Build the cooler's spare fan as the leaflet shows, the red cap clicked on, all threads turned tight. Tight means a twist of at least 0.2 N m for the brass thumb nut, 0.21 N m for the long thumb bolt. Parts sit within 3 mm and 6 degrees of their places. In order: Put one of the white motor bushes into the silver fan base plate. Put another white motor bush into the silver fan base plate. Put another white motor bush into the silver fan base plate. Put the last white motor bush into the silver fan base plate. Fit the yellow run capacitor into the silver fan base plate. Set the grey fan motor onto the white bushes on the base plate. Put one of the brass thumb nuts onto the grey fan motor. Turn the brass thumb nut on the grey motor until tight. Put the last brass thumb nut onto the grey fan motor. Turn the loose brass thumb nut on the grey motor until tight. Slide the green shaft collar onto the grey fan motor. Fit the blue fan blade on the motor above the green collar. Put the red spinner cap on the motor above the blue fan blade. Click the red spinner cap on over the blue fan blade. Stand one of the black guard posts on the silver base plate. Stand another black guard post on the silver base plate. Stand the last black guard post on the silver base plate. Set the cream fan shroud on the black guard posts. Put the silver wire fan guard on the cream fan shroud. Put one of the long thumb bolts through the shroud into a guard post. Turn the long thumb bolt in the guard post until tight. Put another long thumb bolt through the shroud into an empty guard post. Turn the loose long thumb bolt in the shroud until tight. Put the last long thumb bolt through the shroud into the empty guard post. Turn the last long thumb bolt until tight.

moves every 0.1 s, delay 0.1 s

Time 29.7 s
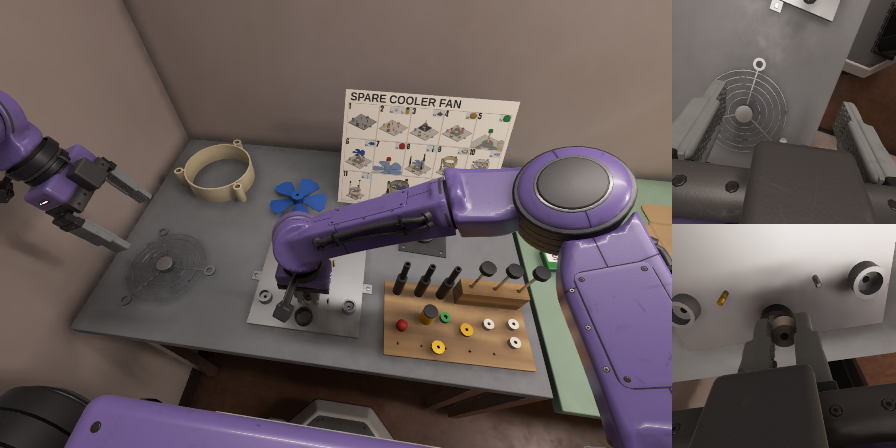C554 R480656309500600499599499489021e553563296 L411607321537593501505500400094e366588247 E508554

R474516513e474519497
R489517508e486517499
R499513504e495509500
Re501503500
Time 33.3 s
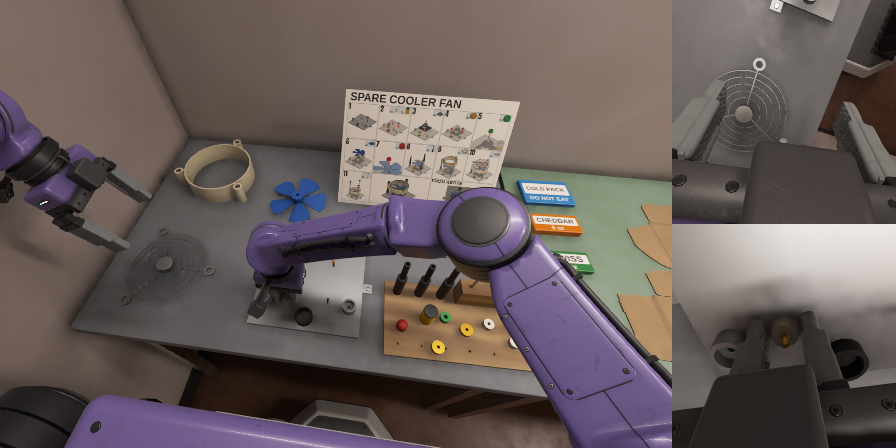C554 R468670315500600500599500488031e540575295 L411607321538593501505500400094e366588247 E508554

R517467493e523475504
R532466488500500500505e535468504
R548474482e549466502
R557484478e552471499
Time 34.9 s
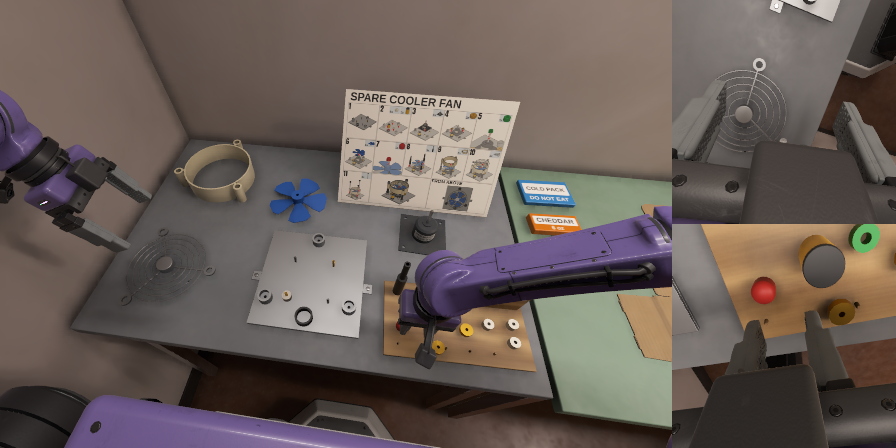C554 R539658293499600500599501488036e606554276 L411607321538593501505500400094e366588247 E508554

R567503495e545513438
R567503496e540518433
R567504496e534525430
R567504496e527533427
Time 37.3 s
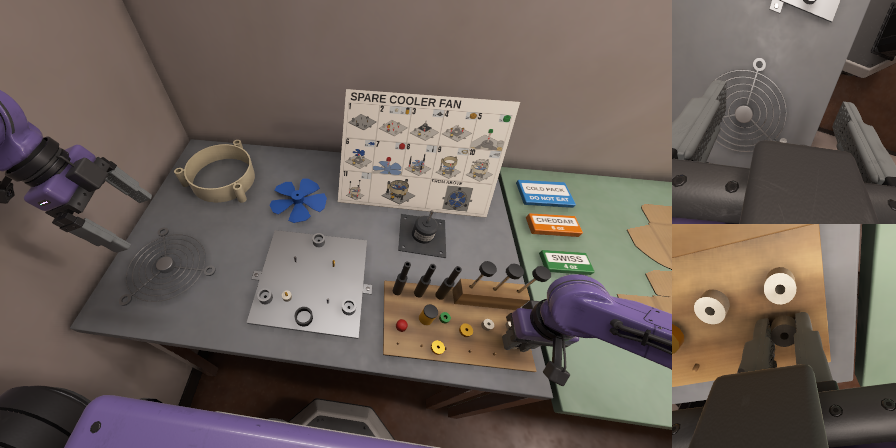C554 R591670290500600500599500489021e632572231 L411607321538593501505500400094e366588247 E508554

hold
R495490500
R487481500
R469476501
R454480502
R442486503e483462562
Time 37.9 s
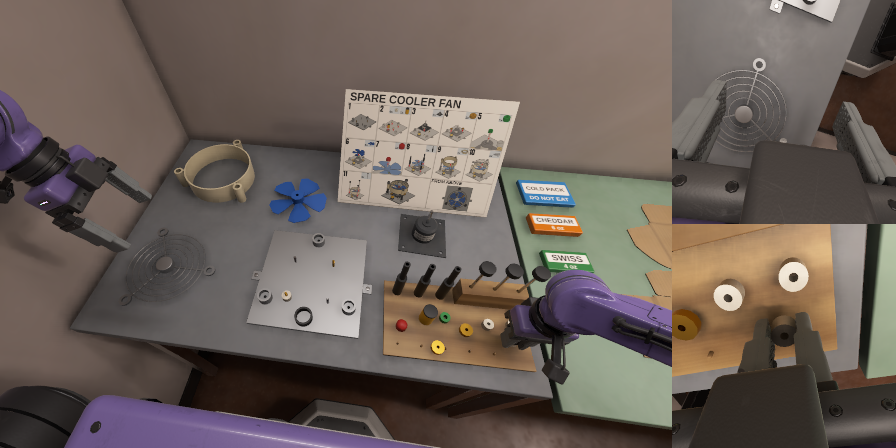C554 R586665290500600500599500488021e631571232 L411607321537593501505500400094e366588247 E508554

R436490503500500500500e475468567
R433493503e468476568
R433494503e462481566
R434495505e457486562
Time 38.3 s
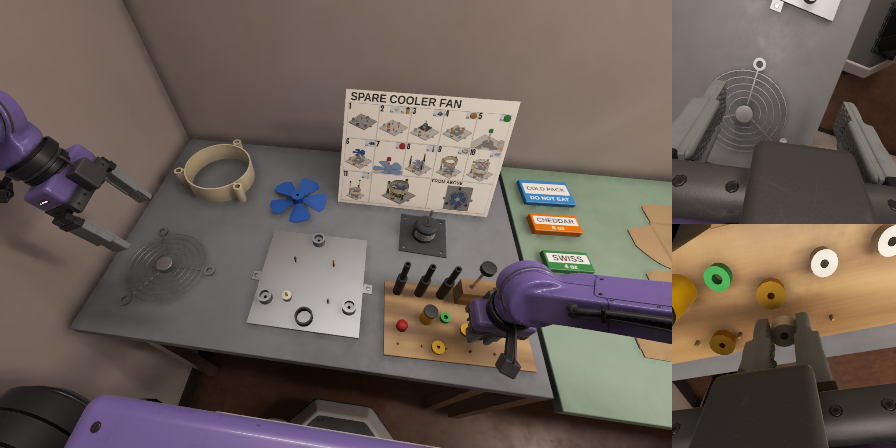C554 R565660291502600500599498489021e623558255 L411607321537593501505500400094e366588246 E508554

R434495508e452490557
R434495512e449494551
R435495515e447497545
R436495519e446500539
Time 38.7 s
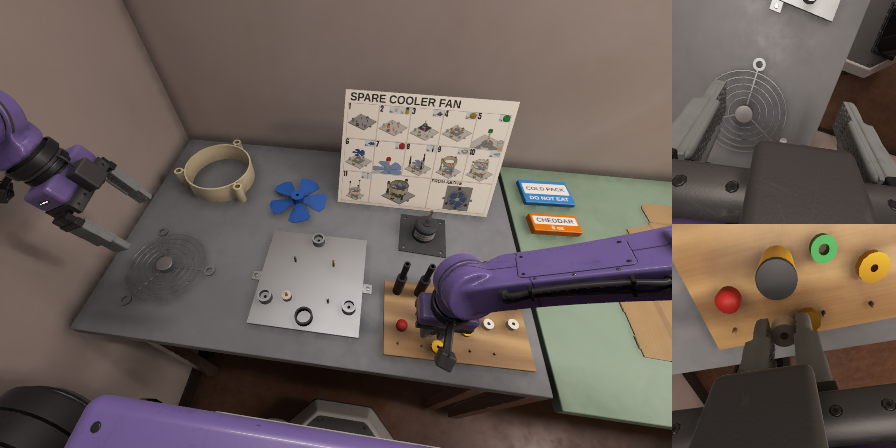C554 R542659293502600500599498489021e606553276 L411607321537593501505500400094e366588247 E508554

R437494522e447502533
R438494524e447506528
R439494526e450507523
R439496527e451509519
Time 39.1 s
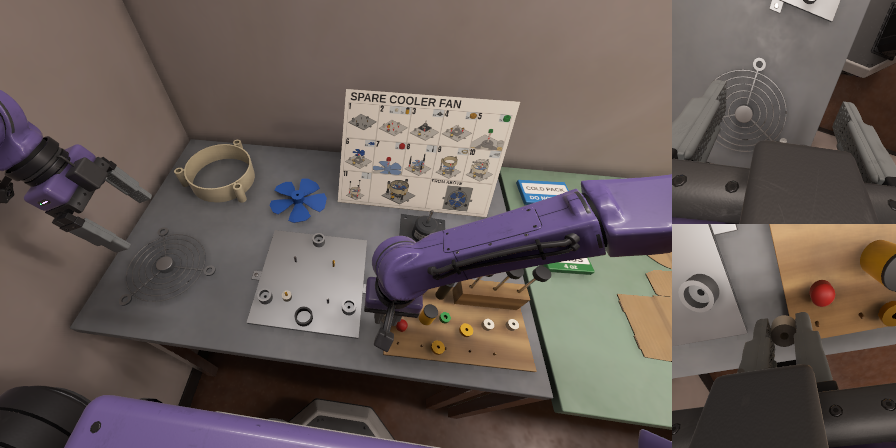C554 R519657300502600500599498489021e586554289 L411607321537593501505500400094e366588247 E508554

R441498528e450512516
R448504524e456515512
R458510520e463517509
R474515513e476517506
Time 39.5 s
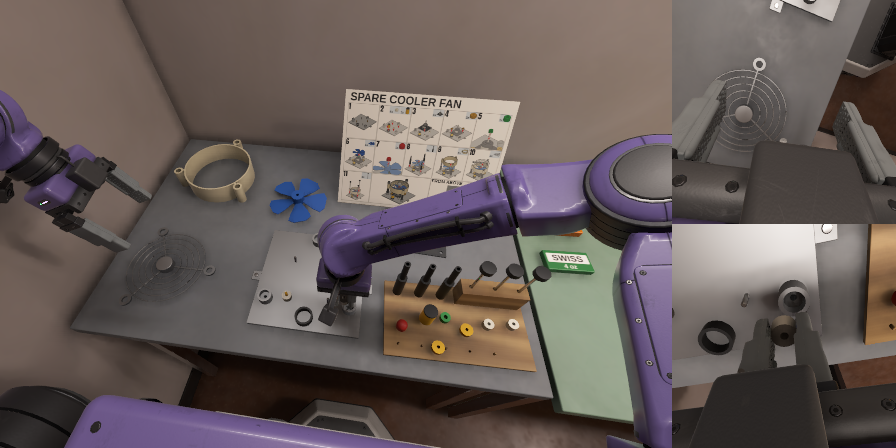C554 R499657308502600499599498489021e568558295 L411607321537593501505500400094e366588247 E508554

R489517507
R498512503
R501506501
hold
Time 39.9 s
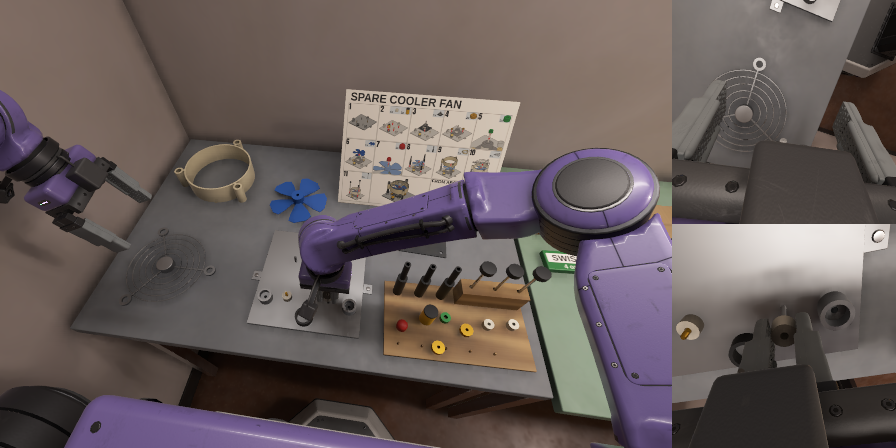C554 R492662311501600500599499489021e561563296 L411607321538593501505500400094e366588247 E508554

hold
hold
hold
R500501500
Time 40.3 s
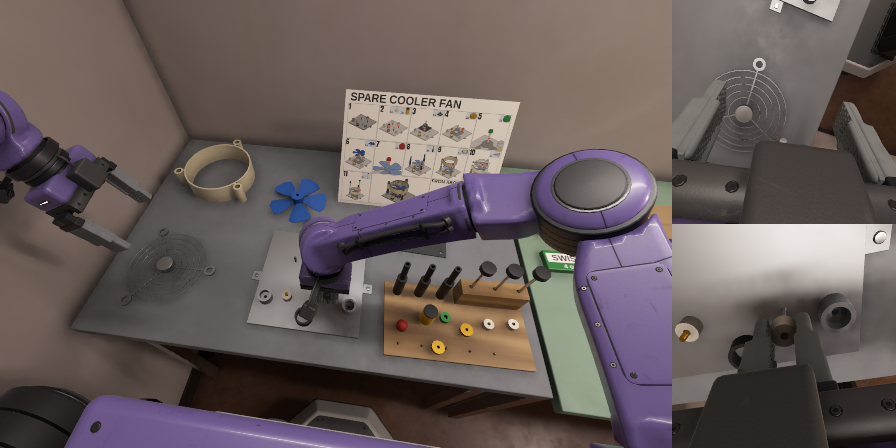C554 R492662311501600500599499489021e561563296 L411607321538593501505500400094e366588247 E508554

R500503500
R500505500
R500505500
R500505500
R500506500
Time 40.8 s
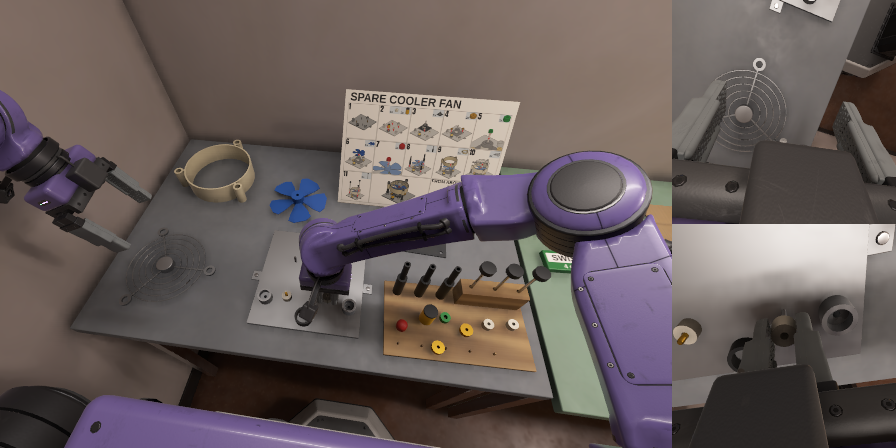C554 R492664311501600500599499489021e561564297 L411607321538593501505500400094e366588247 E508554

R501506500
R501506500
R500506500
R500506500
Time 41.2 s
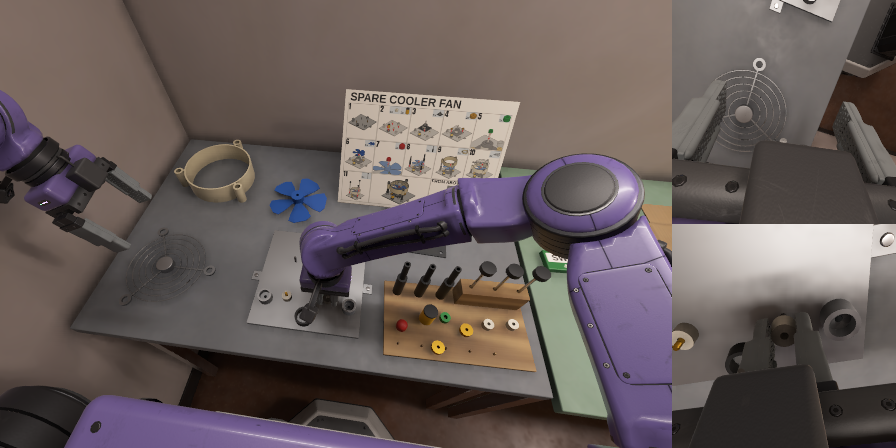C554 R492666311501600500599499488021e560565297 L411607321538593501505500400094e366588247 E508554

R500506500
R500506500
R500506500
R500506500e500508501
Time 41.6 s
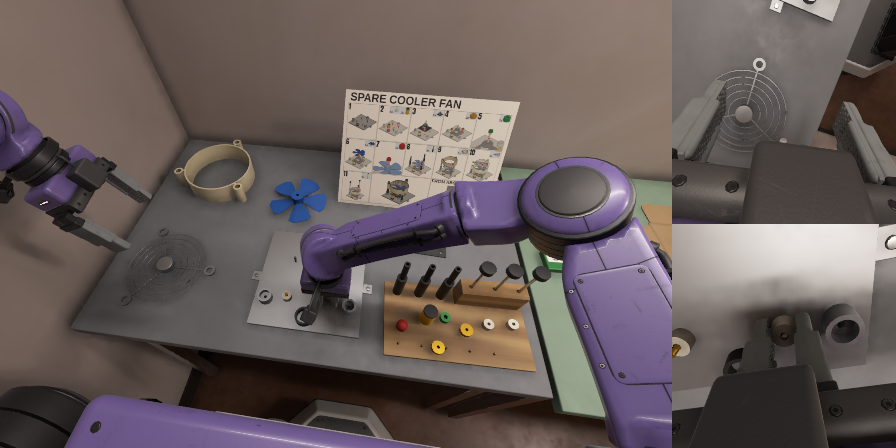C554 R492668311501600500599499488021e560566297 L411607321538593501505500400094e366588247 E508554

R500506500e501508501
R500505500e502504500
hold
hold
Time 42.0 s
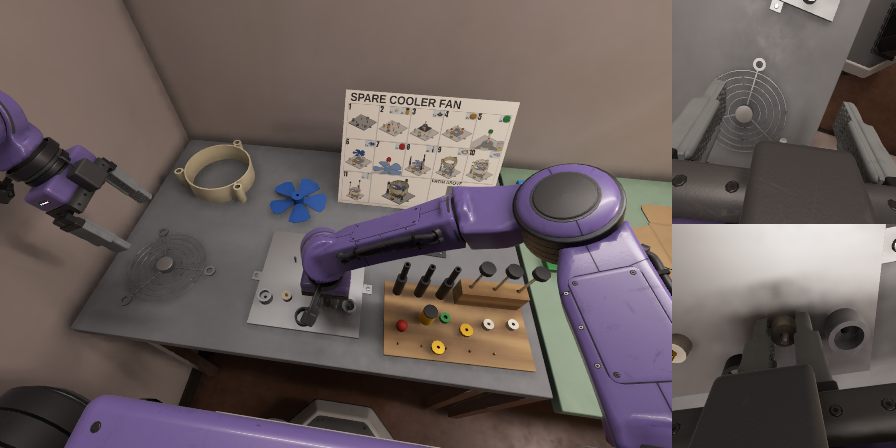C554 R492670311501600500599499488021e560569297 L411607321538593501505500400094e366588247 E508554

hold
hold
R501501500500500500510
hold
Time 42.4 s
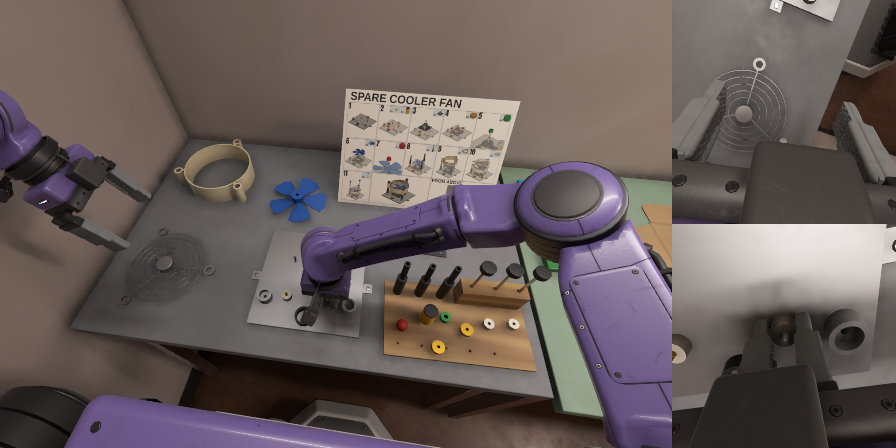C554 R492670312501600500599499489023e560568297 L411607321538593501505500400094e366588247 E508554

hold
hold
R500498499
R501487499
R504475498
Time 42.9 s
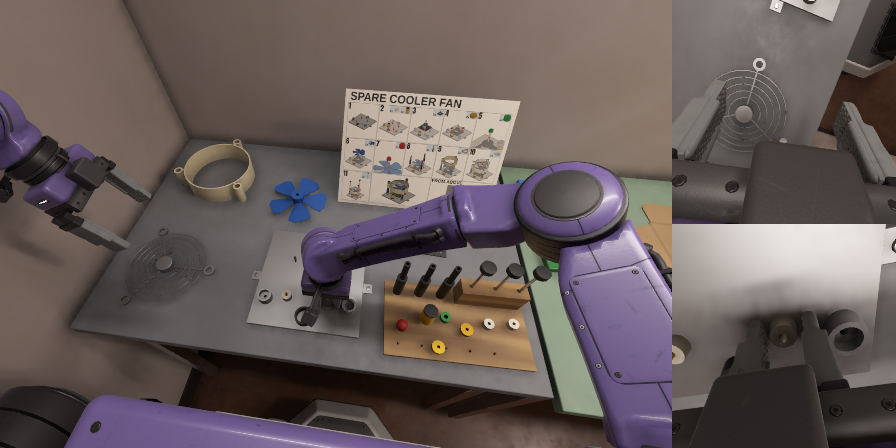C554 R492670311501600500599499489031e560568297 L411607321538593501505500400094e366588247 E508554

R517464493e522474495
R532463487e537470491
R548470481e550471486
R558481477500500500505e553477482
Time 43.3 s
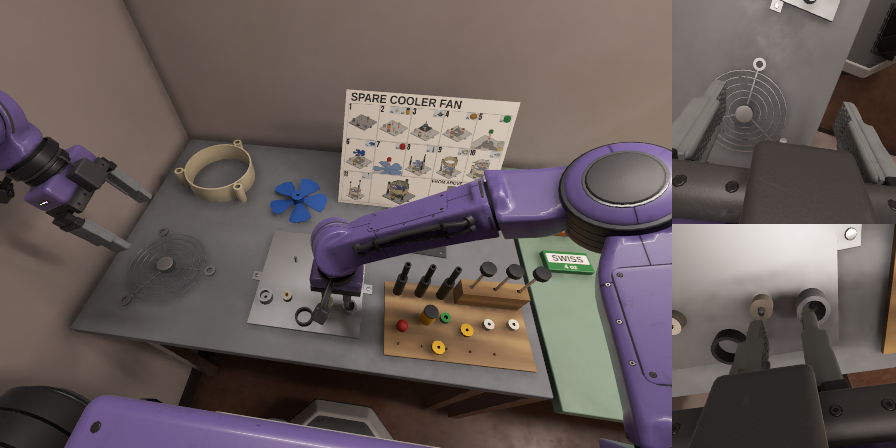C554 R499658309500600501599500489031e567560295 L411607321538593501505500400094e366588247 E508554

R563491476e557483478
R565495477e559487473
R566497479e558492468
R567497482e559495462
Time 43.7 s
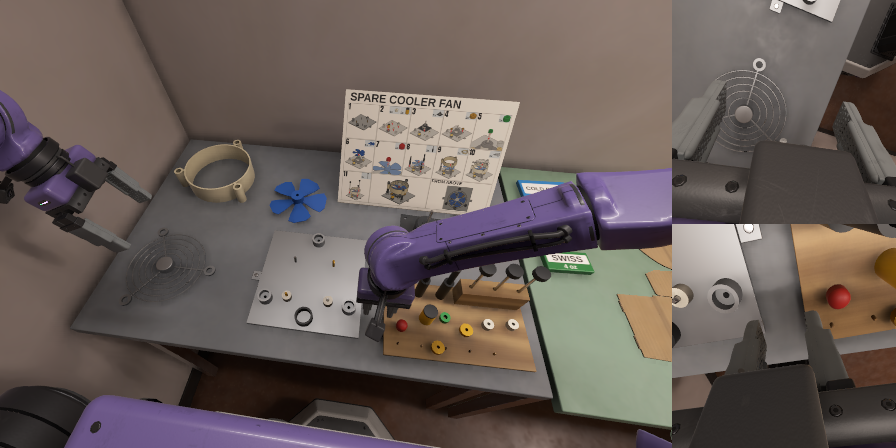C554 R521654301500600501599500489036e587553288 L411607321538593501505500400094e366588247 E508554

R567498487e558499457
R568498491e556503451
R568498495e553508445
R569498498e548512441
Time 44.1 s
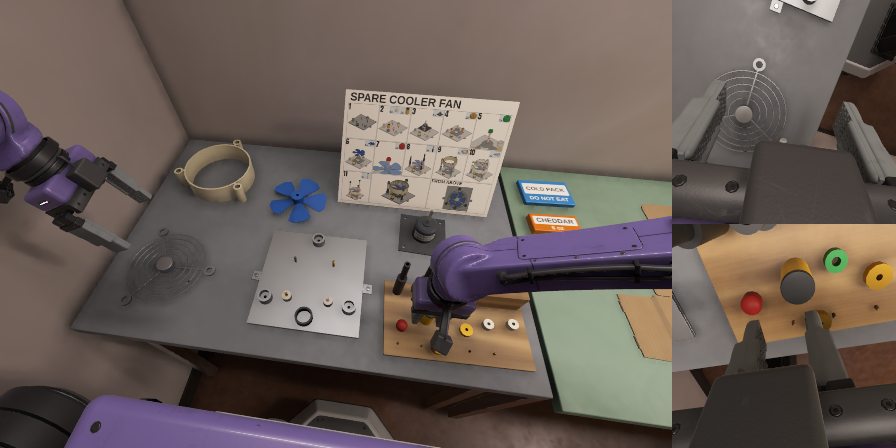C554 R545653297500600501599500489036e608552274 L411607321538593501505500400094e366588247 E508554

R569501501e541518441
R567506503e534522444
R560517503499500499500
R549525502
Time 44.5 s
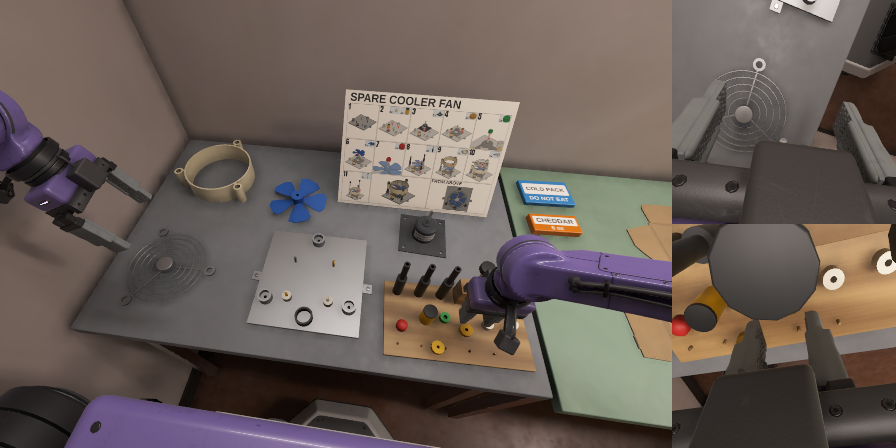C554 R568654298499600501599501489036e624558252 L411607321538593502505500400094e366588247 E508554

R533529501
R517526501
R506517500
R501508500
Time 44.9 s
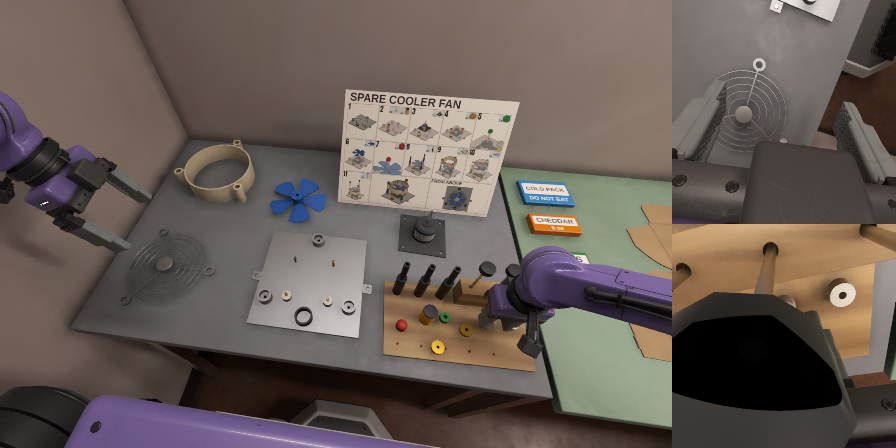C554 R579663298500600500599500489036e628564246 L411607321538593501505500400094e366588247 E508554

hold
hold
hold
R501506501
R501513501500501501500
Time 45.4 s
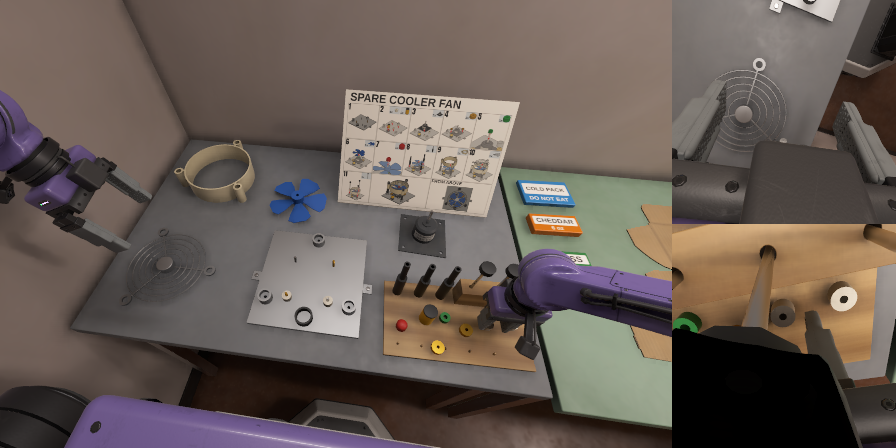C554 R579664298500600500599500489036e628564247 L411607321538593501505500400094e366588247 E508554

R501516500
R500514500
R500508500
hold
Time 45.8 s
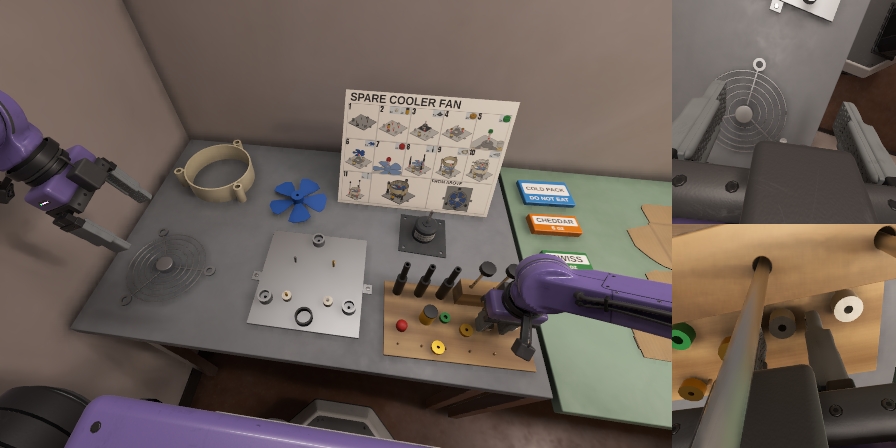C554 R580669298500600500599500488036e627565249 L411607321538593501505500400094e366588247 E508554

hold
R500500500500500500477
hold
hold
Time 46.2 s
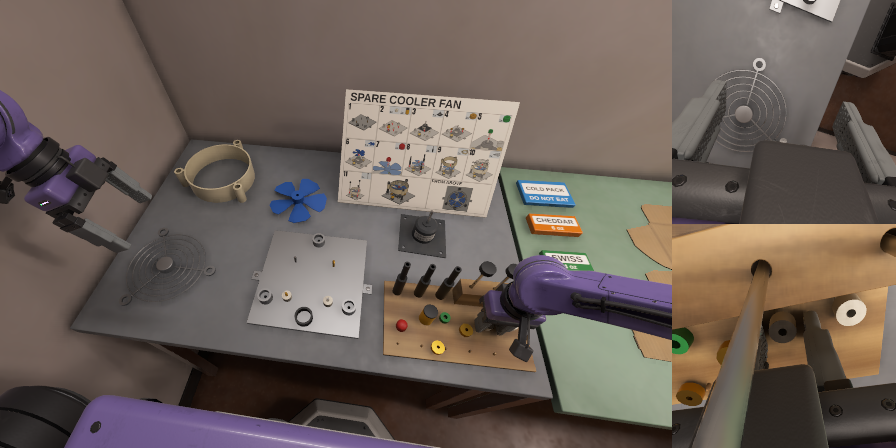C554 R580670299500600500599500488021e627565250 L411607321538593501505500400094e366588247 E508554

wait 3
R499488499e503500491
R498474499e504497485
R492457497500502500500e505493479
R484451495500503500500e502488485
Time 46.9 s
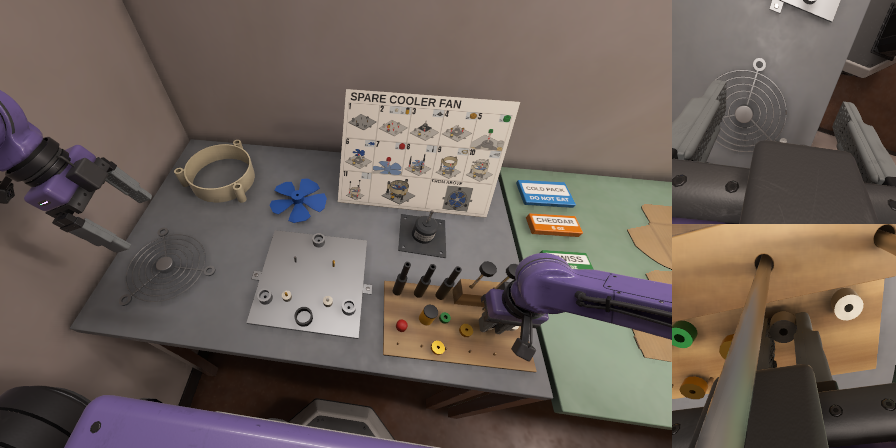C554 R579666298499600500599501488021e628565247 L411607321538593501505500400094e366588246 E508554

R467461493500504500500e495481505
R451477494499504500500e484475533
R440493502499505500500e470473558
R436499512499505500500e460477567
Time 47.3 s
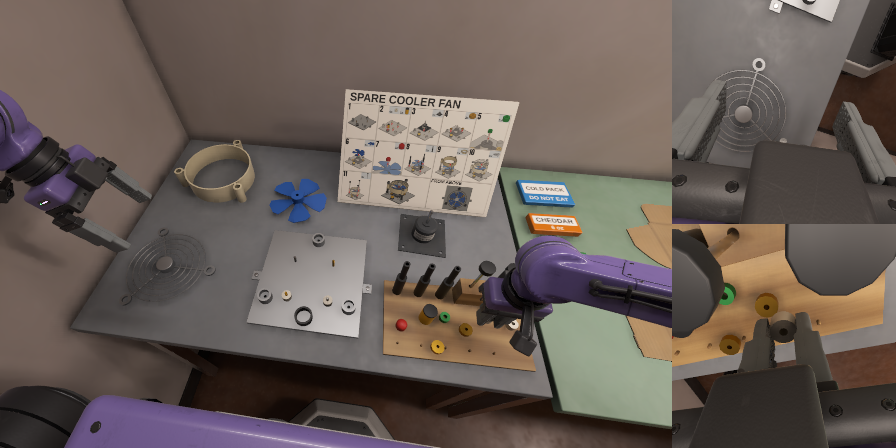C554 R570652297500600501599500483021e626559248 L411607322537593502505500400094e366588247 E508554

R436502521500506501500e453483566
R436502525500506501500e450490560
R437502528501506501500e448495553
R438502529501506501500e447500547
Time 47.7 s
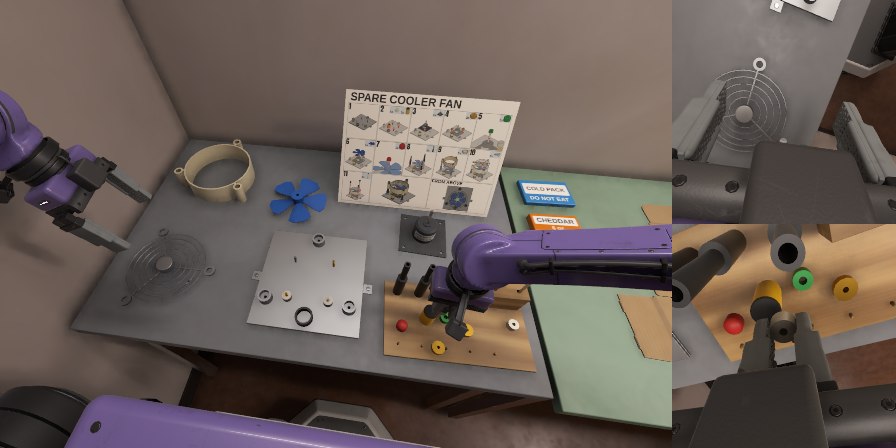C554 R548652302501600499597499477021e611552271 L411607321537593501505500400094e366588246 E508554

R438502530501506501500e447502540
R438502530501506501500e446506535
R438502530501506501500e445509530
R438502530501507501500e446511525
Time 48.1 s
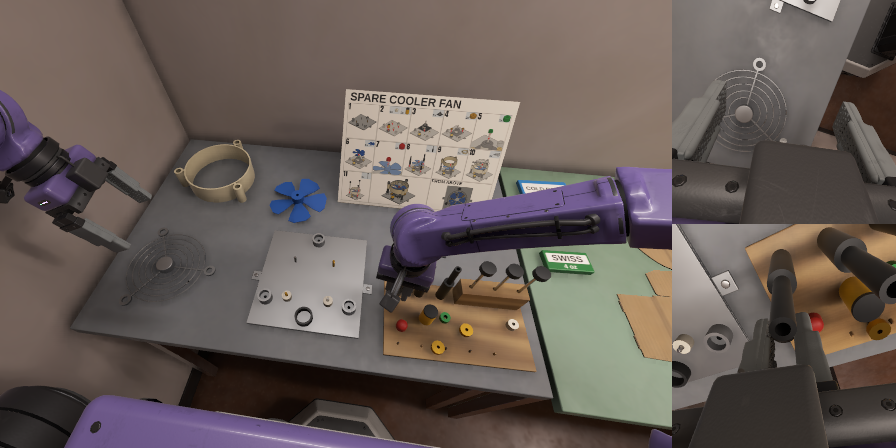C554 R526653312501600500595499470021e591552286 L411607321537593501505500400094e366588247 E508554

R438502530500506502500e445514521
R438502530500506501500e445517517
R439502530501505501500e444518513
R438502530501505501500e443522509
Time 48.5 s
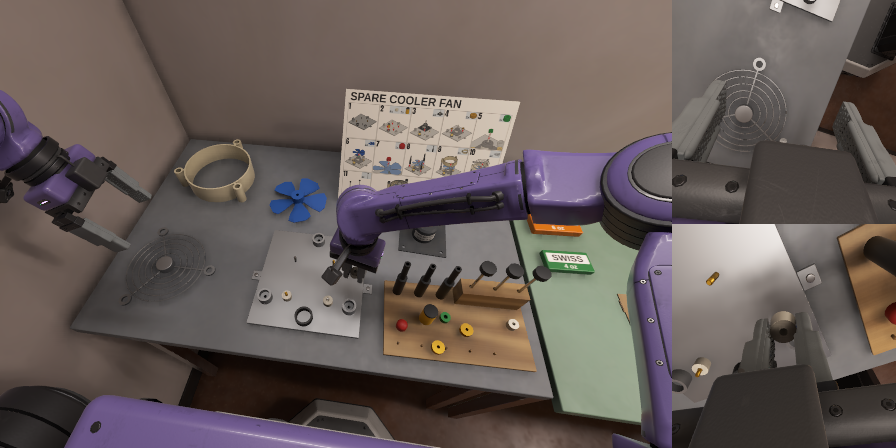C554 R504653322500600499593499463021e571556294 L411607321537593501505500400094e366588247 E508554

R439503530501505501500e440525505
R440504529501505501500e441529500
R447509526e443532496
R457515521501502501500e452533492
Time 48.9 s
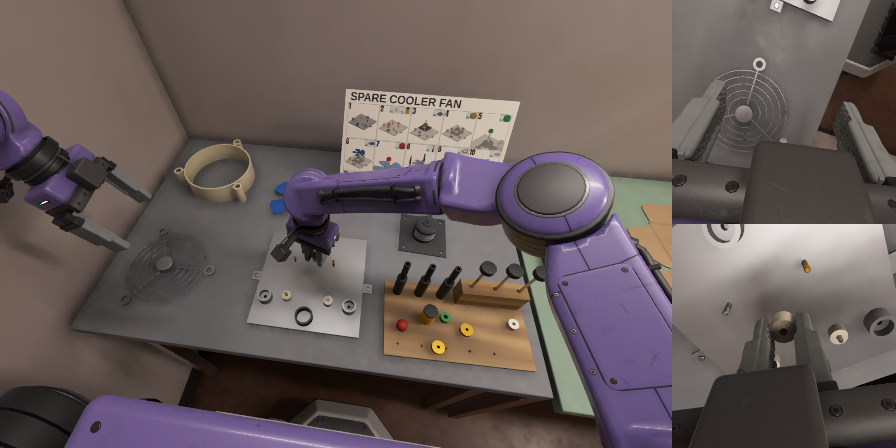C554 R482655332500600499590500457021e550565296 L411607321537593501505500400094e366588247 E508554

R473519513e467528493
R488519506e483519495
R498513502e496509498
R501507501e499506500
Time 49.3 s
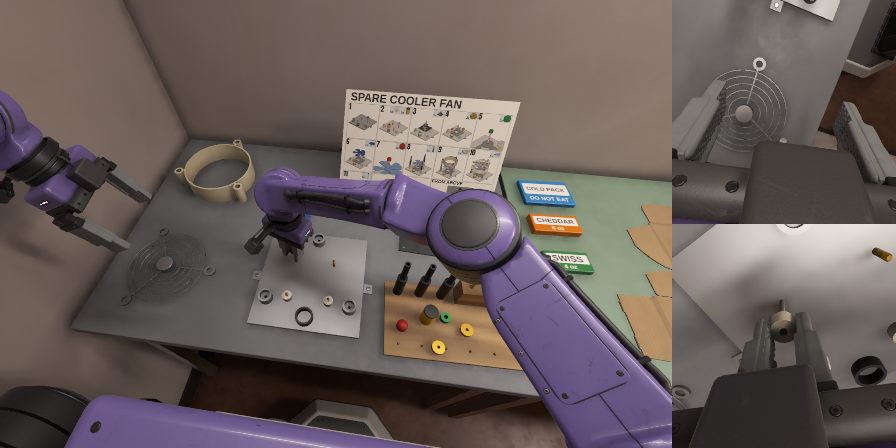C554 R471660337500600500589500455021e536575293 L411607321538593501505500400094e366588247 E508554

hold
hold
hold
hold
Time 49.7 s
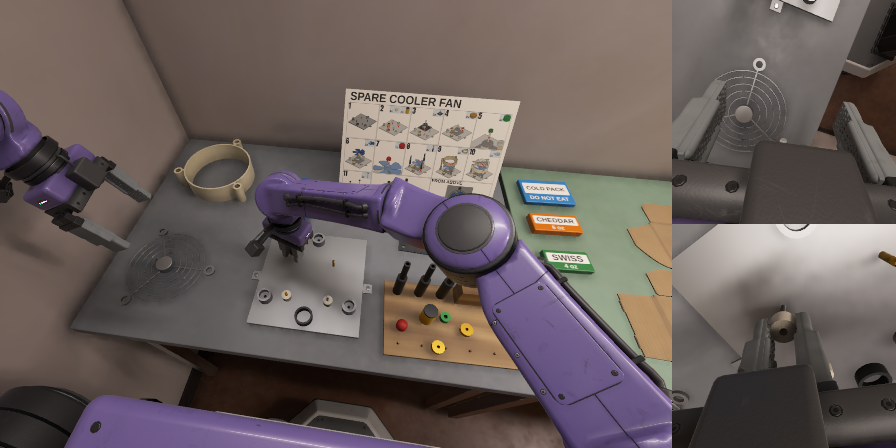C554 R470662338499600500589501455021e536577293 L411607321538593501505500400094e366588247 E508554

hold
R500501499
R500503499
R500505499
R500506500
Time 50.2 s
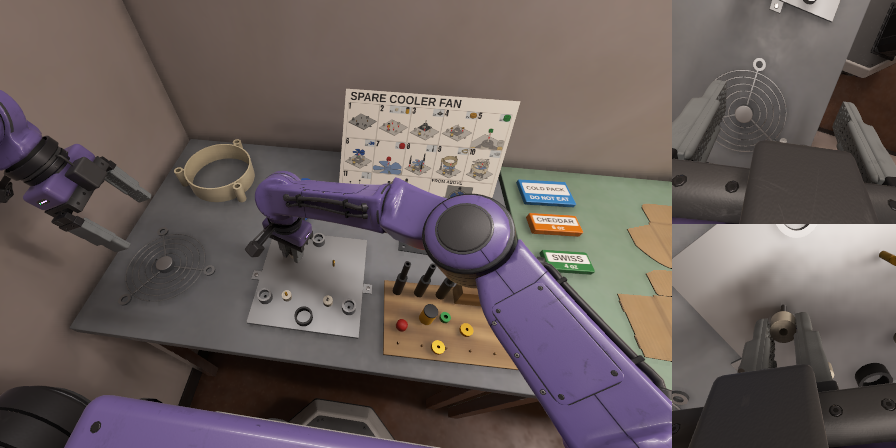C554 R470662337499600500589501455021e536577293 L411607321538593501505500400094e366588247 E508554

R500506500
R500506500
R500506500
R500506500
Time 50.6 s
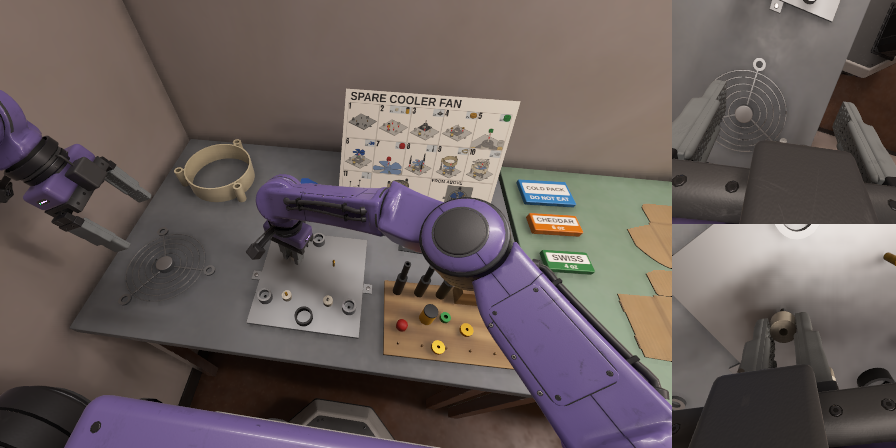C554 R470664337499600500589501455021e535578293 L411607321538593501505500400094e366588247 E508554

R500506500
R500505500
R501505500
R501505500
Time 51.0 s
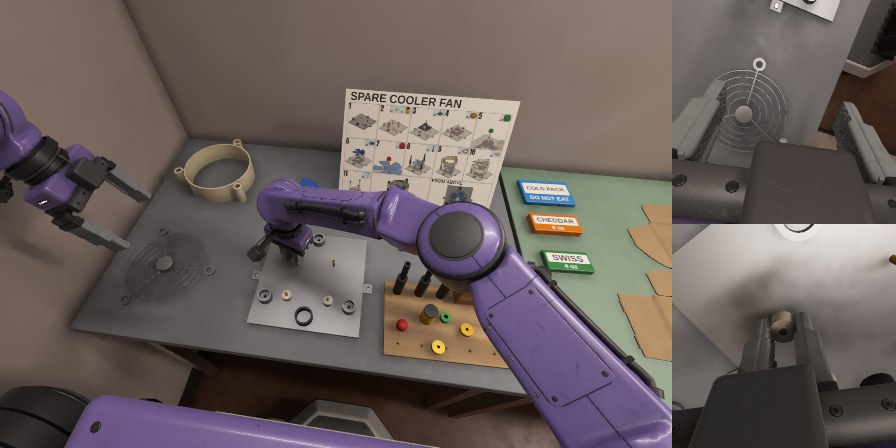C554 R470667337499600500589501455021e534580293 L411607321538593501505500400094e366588247 E508554

R501506500
R500506500
R500506500
hold
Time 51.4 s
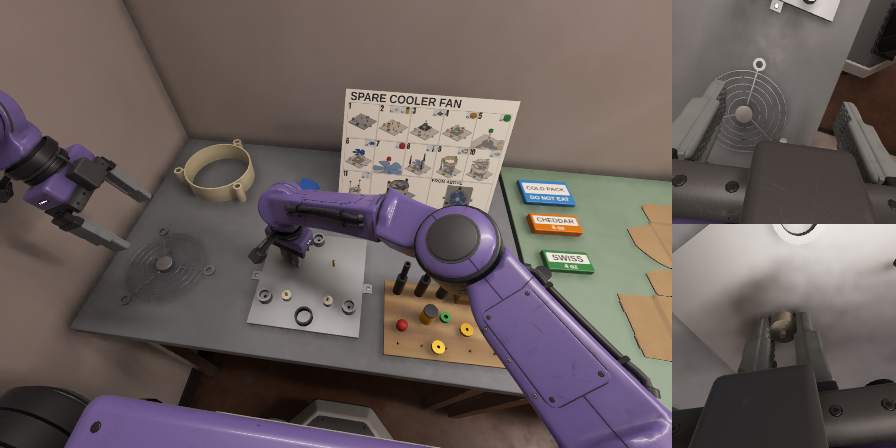C554 R471669337499600500589501455021e534581293 L411607321538593501505500400094e366588247 E508554

hold
hold
R500500500500501500510
hold
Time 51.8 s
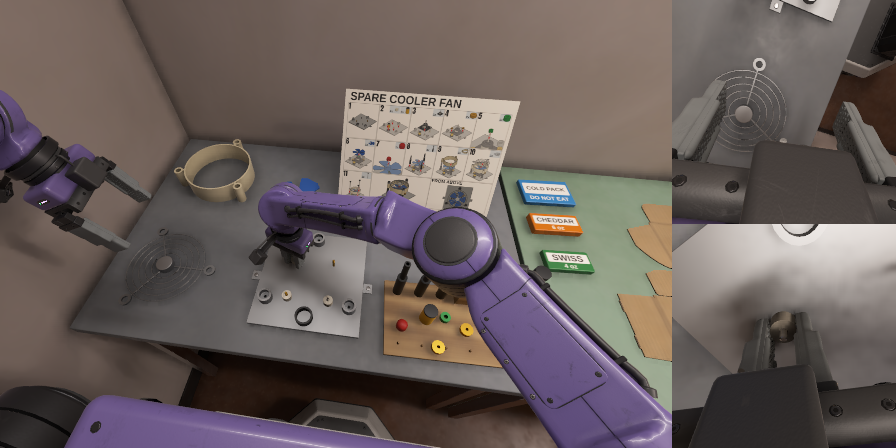C554 R470670338499600500589501455021e534582292 L411607321538593501505500400094e366588247 E508554

hold
hold
R501494499
R501482499500499500500
R508470494
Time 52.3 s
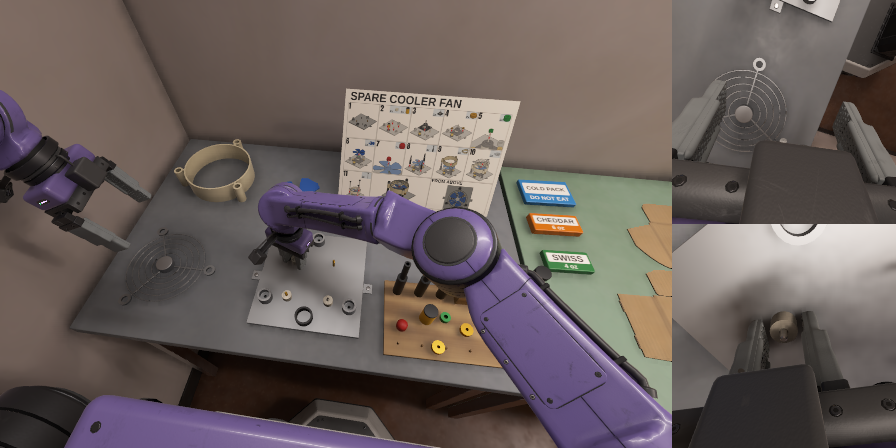C554 R470669337500600500589500455031e534581292 L411607321538593501505500400094e366588247 E508554

R520463485501498500500e534460510
R534467473501497499505e547454509
R545475465501497499500e554456505
R551486460500496499500e553461500
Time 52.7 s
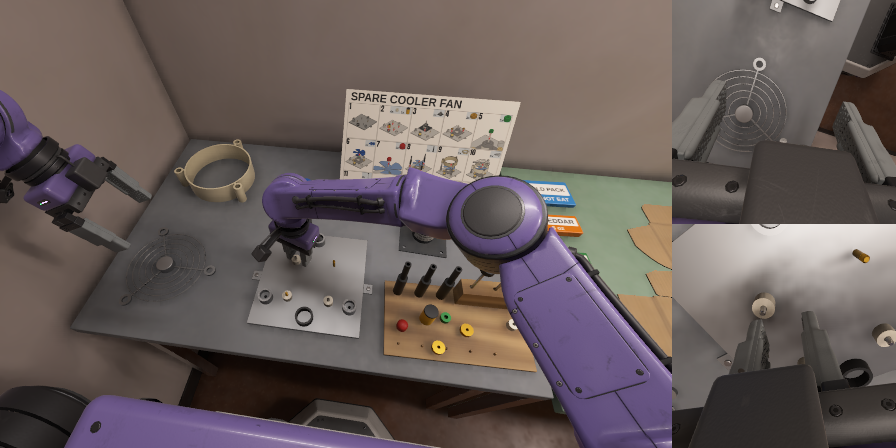C554 R476658333500600502590501457036e544569295 L411607321538593501505500400094e366588247 E508554

R553493459500496499500e552468496
R553497458500495499500e548471492
R552499458501495499500e546474489
R554499459501495499500e545476486
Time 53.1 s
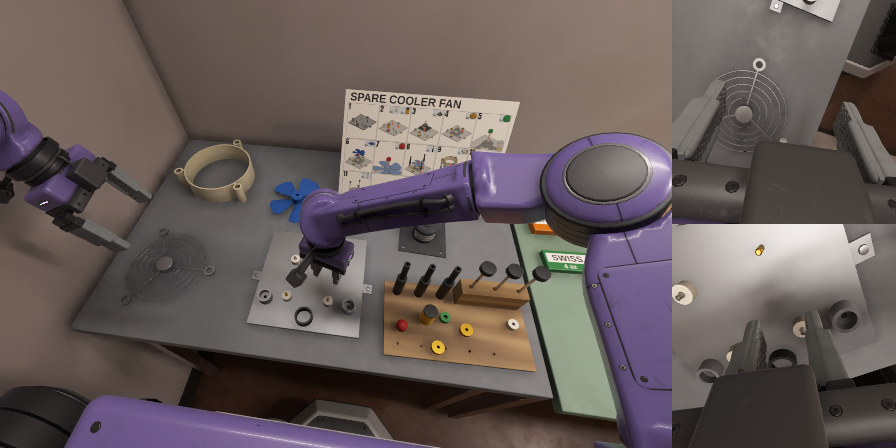C554 R494654319500600503592501461036e562556295 L411607321538593501505500400094e366588247 E508554

R554498460501495499500e545478483
R557498463501495499500e546483480
R559499467501495498500e548486477
R562499473501494498500e552490473
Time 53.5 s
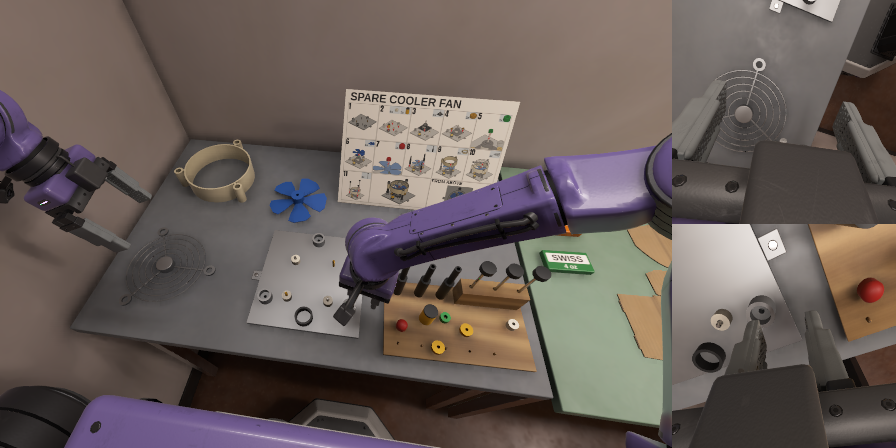C554 R513653306500600506594502467036e579548289 L411607321538593501505500400094e366588247 E508554

R564499479501494498500e554494468
R565499485501494499500e557498461
R566499490501495499500e558502454
R567499495501495499500e555506448
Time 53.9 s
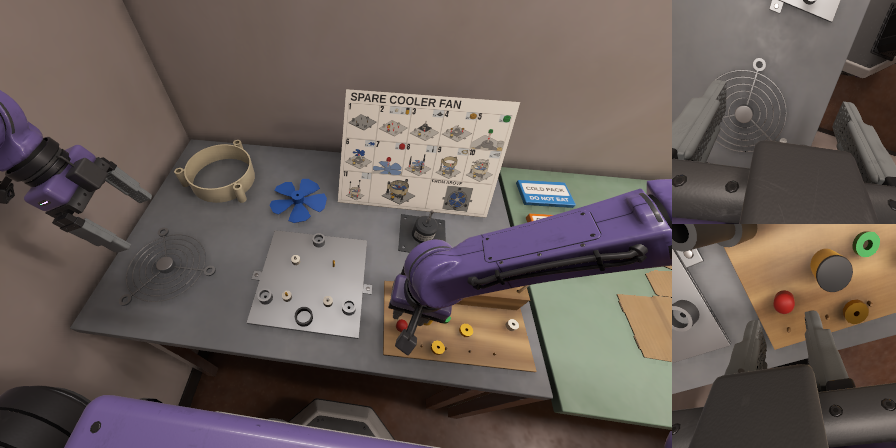C554 R536653298501600508597501474036e598545278 L411607321538593501505500400094e366588247 E508554

R568498498501495498500e552510443
R568499500502495498500e547516438
R568499500501495498500e543522433
R568501501501496499500e537530430
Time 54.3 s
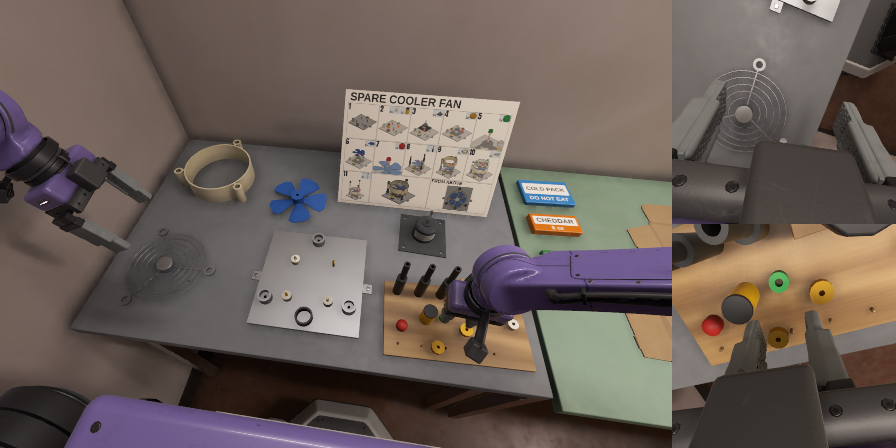C554 R559652297501600510598501480036e618549258 L411607321538593501505500400094e366588247 E508554

R568504501501496499500e530540430
R562513501501496499500e521545441
R552523502e513543458
R538529502500498498500e506528480
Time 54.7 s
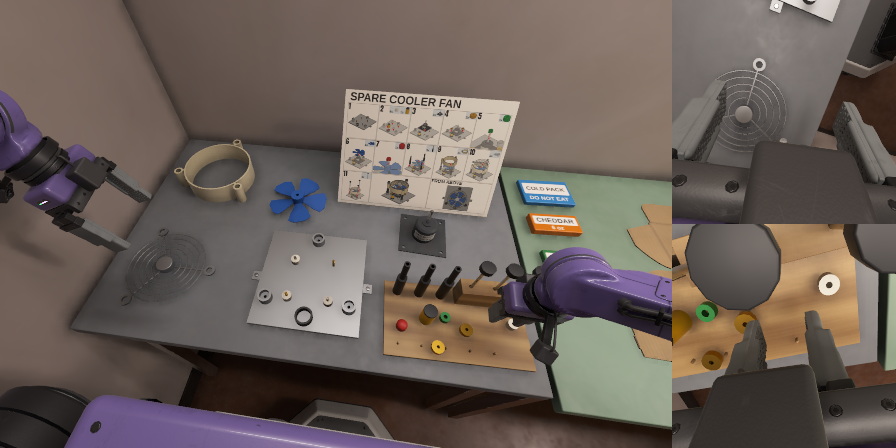C554 R583653298500599512599502485036e630562233 L411607321538593501505500400094e366588247 E508554

R523528502500499498500
R511521502
R503511501500499499500
hold
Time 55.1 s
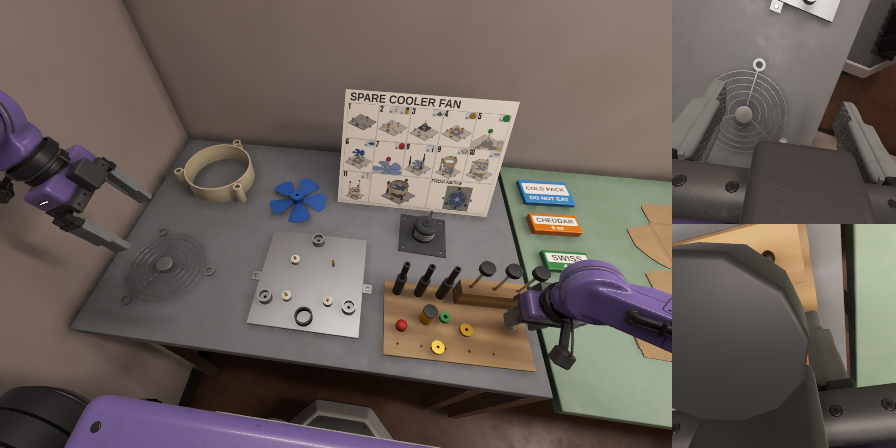C554 R592663299501599512599500487036e631568230 L411607321538593501505500400094e366588247 E508554

hold
hold
R501507501
R501514502
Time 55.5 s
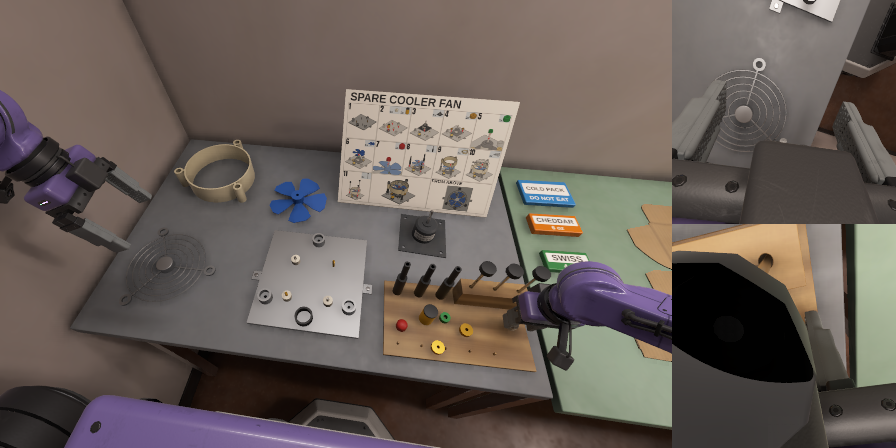C554 R593664299501599512599500488036e631568231 L411607321538593501505500400094e366588247 E508554

R501517502
R501515502
R500509501
hold
